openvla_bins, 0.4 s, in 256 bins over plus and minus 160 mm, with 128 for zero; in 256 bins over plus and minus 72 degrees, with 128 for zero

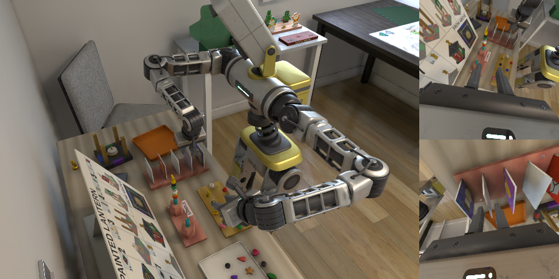R -88 40 1360, -15 50 85, -90 29 -33, 24. L 35 174 950, -47 3 88, 81 -38 44, 32. Base. Camera 1003, -1 -77 -64

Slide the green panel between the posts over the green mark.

128 134 132 128 128 128 55 128 128 128 128 128 128 73 128 128 128
